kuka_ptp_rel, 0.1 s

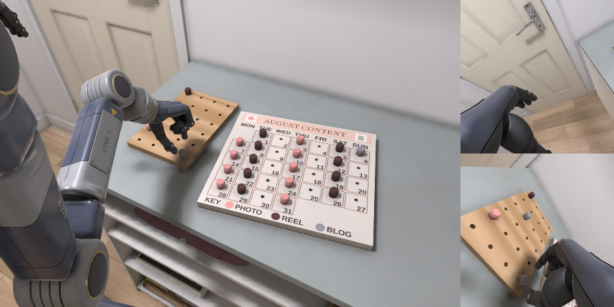R joints -23 0 11 104 -26 -73 15, 448 -220 826, -4 -29 -96, 99 -15 0, 21, tips 15 21 124, 15 72 125, 6 43 74, -10 40 66, -22 39 60. L joints 4 32 -2 108 2 -103 -1, 514 208 1006, 0 0 -100, -100 0 0, 96, tips 15 12 123, 21 -106 124, 4 -106 125, -13 -107 122, -28 -104 102. Torso joints 618. Base. Camera -80 -486 1353, 69 18 -70, 23 -97 -3

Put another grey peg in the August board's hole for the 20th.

R: PTP_REL {A1 0.06, A2 0.00, A3 0.06, A4 -0.12, A5 0.04, A6 0.16, A7 -0.05}
R: GRIP(21.1)
